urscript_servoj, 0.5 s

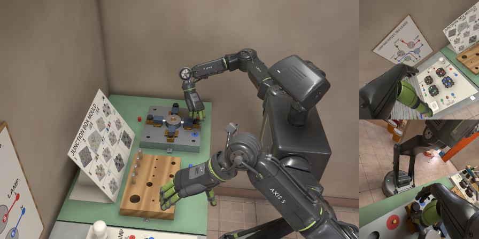R joints 94 75 -109 89 -54 90 64, 352 -397 95, 1 1 -100, -56 83 0, 35, tips 16 21 124, 24 72 125, 6 72 125, -10 40 66, -21 39 59. L joints 13 114 30 103 112 -88 24, 353 389 470, 0 0 -100, -100 0 0, 96, tips 15 12 123, 21 -106 124, 4 -106 125, -13 -107 122, -28 -104 102. Torso joints 425. Base. Camera 349 936 1173, 5 -77 -63, -100 -9 3
servoj([1.6482, 1.3138, -1.9015, 1.5454, -0.9403, 1.5699, 1.1216]) # right
rq_move(161) # right
set_thumb([0.016, 0.021, 0.124]) # right
set_index([0.024, 0.072, 0.125]) # right
set_middle([0.006, 0.072, 0.125]) # right
set_ring([-0.010, 0.040, 0.066]) # right
set_little([-0.021, 0.039, 0.059]) # right
servoj([0.2235, 1.9871, 0.5178, 1.7999, 1.9530, -1.5426, 0.4162]) # left
rq_move(0) # left
set_thumb([0.015, 0.012, 0.123]) # left
set_index([0.021, -0.106, 0.124]) # left
set_middle([0.004, -0.106, 0.125]) # left
set_ring([-0.013, -0.107, 0.122]) # left
set_little([-0.028, -0.104, 0.102]) # left
set_torso([0.425])
set_base([0.000, 0.000, 0.0000])

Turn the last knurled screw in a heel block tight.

servoj([1.6578, 1.1107, -1.9244, 1.6270, -1.2726, 1.8830, 0.4423]) # right
set_thumb([0.015, 0.022, 0.124]) # right
servoj([0.2233, 1.9878, 0.5186, 1.7992, 1.9539, -1.5432, 0.4158]) # left
set_base([0.000, 0.000, 0.0001])
